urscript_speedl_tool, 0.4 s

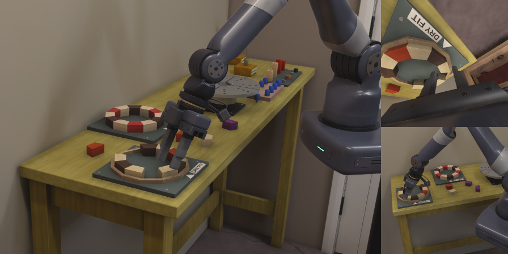R -23 498 1112, -34 90 -25, 61 1 -79, 40. Base. Camera 552, 2 35 94, 100 -5 0

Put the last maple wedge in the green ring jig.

speedl(in_tool([0.118, -0.090, -0.111, -0.25, -0.04, -0.49]), a=5)
rq_move(163)
set_base([0.000, 0.000, 0.000])
